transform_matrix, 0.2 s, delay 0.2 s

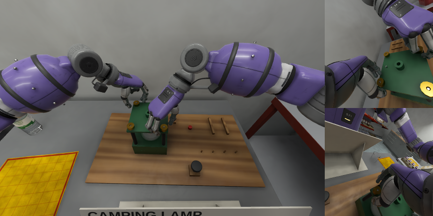R 417 -5 937, 0 1 -100, -57 82 1, 41, tips 15 19 124, 24 75 126, 6 75 125, -10 40 66. L 533 104 937, 0 0 -100, -57 82 0, 43, tips 15 -18 125, 24 -75 125, 7 -76 126, -10 -40 66. Base. Head 0 47. Camera 174 0 1287, 68 0 -73, 0 -100 0
right matrix: -0.822 -0.570 -0.001 0.417 -0.570 0.822 0.006 -0.005 -0.003 0.006 -1.000 0.937; gripper: 0.041; thumb: 0.015 0.019 0.124; index: 0.024 0.075 0.126; middle: 0.006 0.075 0.125; ring: -0.010 0.040 0.066
left matrix: -0.820 -0.573 0.003 0.533 -0.573 0.820 -0.001 0.104 -0.002 -0.002 -1.000 0.937; gripper: 0.043; thumb: 0.015 -0.018 0.125; index: 0.024 -0.075 0.125; middle: 0.007 -0.076 0.126; ring: -0.010 -0.040 0.066
base: 0.000 0.000 0.000
head: 0.002 0.820

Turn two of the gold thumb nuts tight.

right matrix: -0.822 -0.570 -0.001 0.417 -0.570 0.822 0.006 -0.005 -0.003 0.005 -1.000 0.937; thumb: 0.014 0.019 0.124; index: 0.024 0.076 0.125; ring: -0.010 0.041 0.065
left matrix: -0.820 -0.573 0.003 0.531 -0.573 0.820 0.000 0.093 -0.002 -0.001 -1.000 0.937
